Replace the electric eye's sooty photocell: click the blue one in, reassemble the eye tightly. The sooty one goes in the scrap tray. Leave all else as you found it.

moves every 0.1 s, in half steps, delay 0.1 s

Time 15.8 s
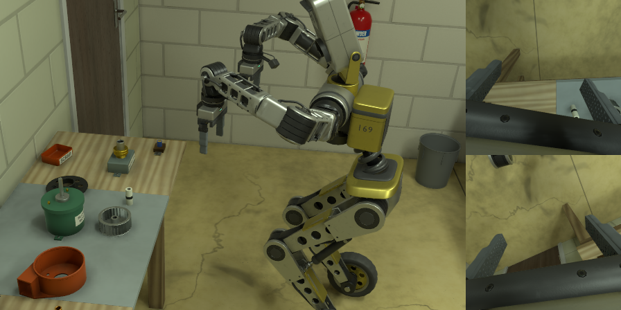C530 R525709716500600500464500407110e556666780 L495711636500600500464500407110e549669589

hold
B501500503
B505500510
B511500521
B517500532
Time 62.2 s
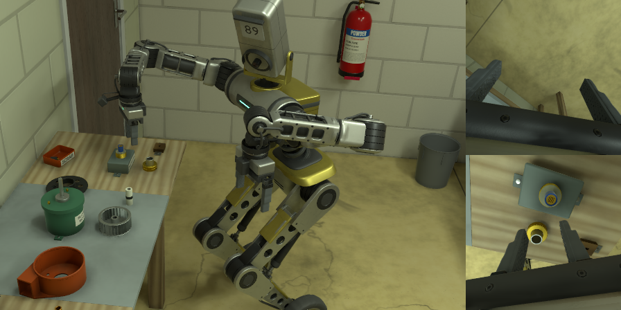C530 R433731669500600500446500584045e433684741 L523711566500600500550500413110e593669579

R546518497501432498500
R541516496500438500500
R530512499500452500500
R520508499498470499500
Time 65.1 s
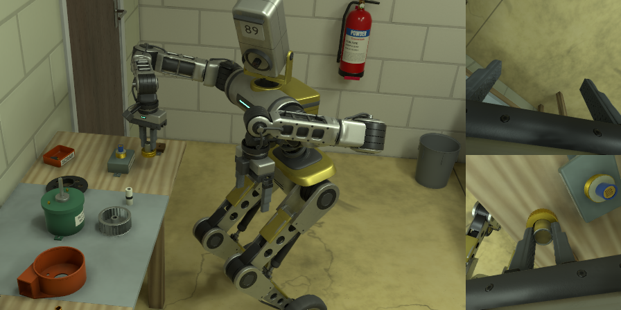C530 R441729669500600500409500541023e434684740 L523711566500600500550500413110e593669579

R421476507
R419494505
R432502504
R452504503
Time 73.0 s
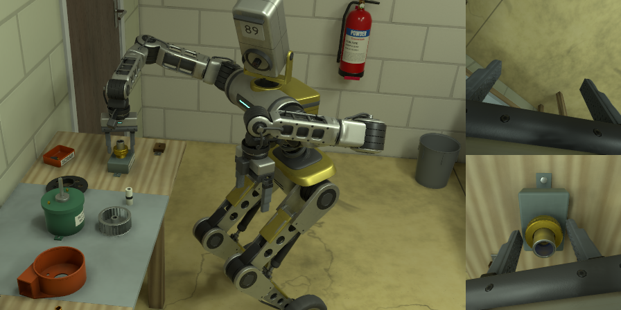C530 R421741670500600500402500482061e435680741 L523711566500600500550500413110e593669579

R500500500500418500500e499504502
R500500500500402500500
R500500500500394500500
R500500500500392500500e498512503
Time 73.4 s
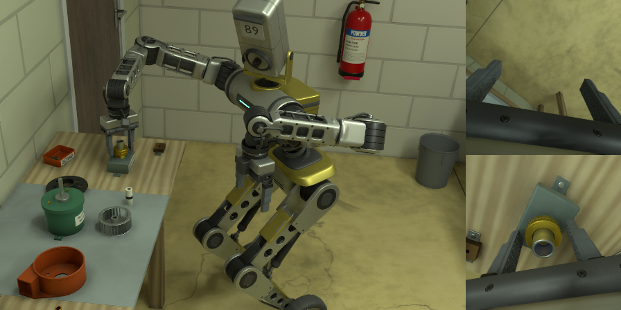C530 R422741670500600500432500427061e434682741 L523711566500600500550500413110e593669579

R499500502500392500500
R500500500500392500500e499506502
R500502500500392500500
R500500500500392500500
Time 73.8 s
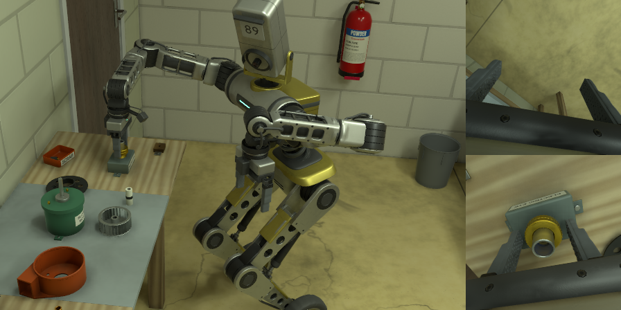C530 R422741670500600500516500401061e434684741 L523711566500600500550500413110e593669579

R500500500500392500500e498506499
R500500500500392500500
R500500500500390500500
R500500500500392500500
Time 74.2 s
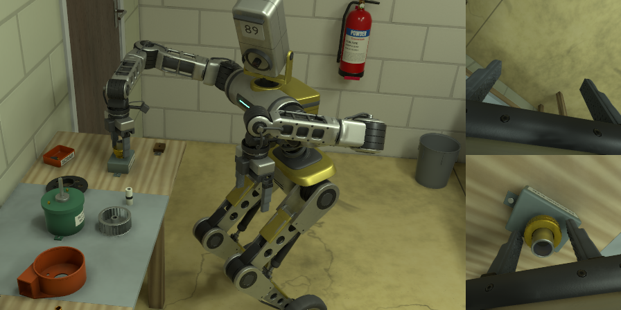C530 R422741670500600500576500435061e433686742 L523711566500600500550500413110e593669579

R500500500500392500500e499502497
R500500500502392501500
R500500500500392500500
R500500500500392500500
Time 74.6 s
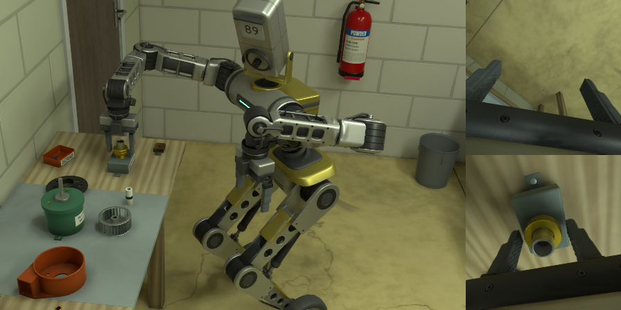C530 R422741670500600500599500510061e433687741 L523711566500600500550500413110e593669579

R500500500500392500500e500502500
R500500500500392500500
R500500500500392500500
R500500500500392500500e499506502
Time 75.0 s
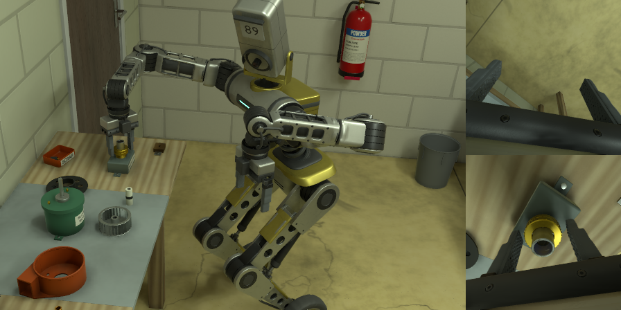C530 R421741670500600500562500579061e433689741 L523711566500600500550500413110e593670579

R500500500500392500500
R500500500500392500500
R500502500500392500500e500502500
R500500500500390500500
